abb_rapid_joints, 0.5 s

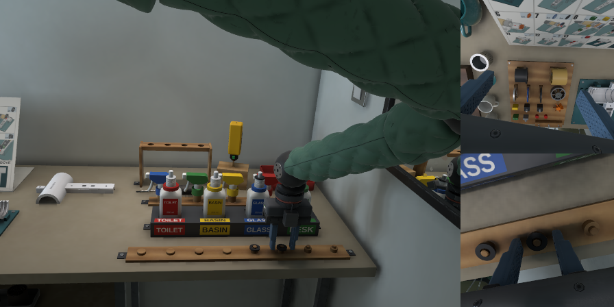R joints 35 71 -71 96 68 -58 18, 595 -572 830, 0 0 -100, 19 -98 0, 40. L joints 35 66 -37 99 71 -94 22, 717 568 1108, 0 0 -100, 0 -100 0, 110. Torso joints 930. Base. Camera -257 -467 1383, 93 5 -35, 8 -99 7
T_ROB_R: MoveAbsJ [35.0,70.7,-71.2,95.7,67.7,-58.3,17.6], vmax, fine, tool0;
T_ROB_R: g_MoveTo 40.2;
T_ROB_L: MoveAbsJ [35.1,65.8,-36.6,98.8,70.7,-93.6,22.4], vmax, fine, tool0;
T_ROB_L: g_MoveTo 110.0;
Set_torso [930.2];
Set_base [0.0,0.0,0.0];

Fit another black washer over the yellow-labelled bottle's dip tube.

T_ROB_R: MoveAbsJ [35.1,70.8,-71.1,96.0,67.8,-58.7,17.6], vmax, fine, tool0;
T_ROB_R: g_MoveTo 0.2;
